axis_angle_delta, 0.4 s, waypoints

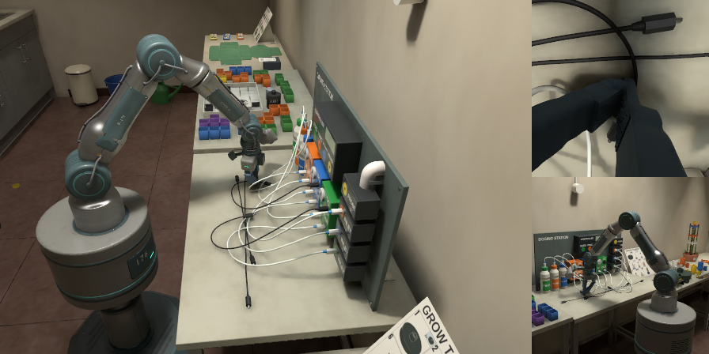R 426 378 16, -1 14 -99, -2 99 14, 0. Base. Camera 821 -759 849, -24 79 -56, 96 30 1

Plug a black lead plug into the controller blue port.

position: -0.9 2.0 -0.5; rotation: -0.29 -0.81 0.50 0.1
base: 0.0 0.0 0.0
